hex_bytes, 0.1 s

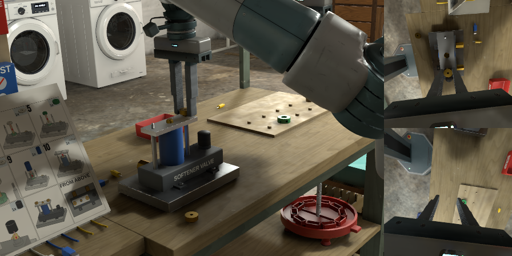R 288 299 1416, 0 100 0, -73 0 68, 56. L -31 358 1178, 0 100 1, -78 0 62, 27. Base. Camera 538, -1 32 95, 100 4 0

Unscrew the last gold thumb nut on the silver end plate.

8008008008008008008FB800800800800800800FFF800800800
